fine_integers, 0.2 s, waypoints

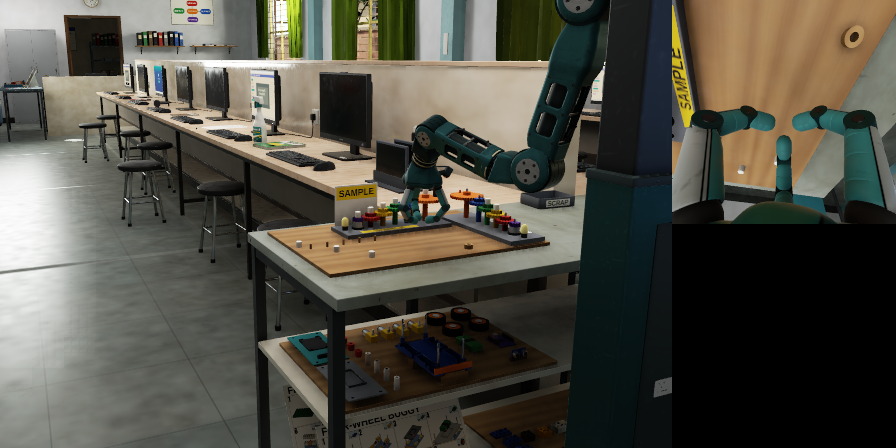R 457 133 843, 0 2 -100, -97 25 0, 23, tips 0 -20 136, 17 10 136, -17 10 136. Base. Camera -960 968 1241, 89 -38 -24, -40 -92 0
45735,13330,84323,-19183,24679,219,2298,0,-1998,13595,1689,975,13601,-1722,994,13623,0,0,0

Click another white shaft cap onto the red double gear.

44729,18914,83215,-20662,23470,98,2293,0,-2001,13598,1719,977,13617,-1770,964,13638,0,-1,-1
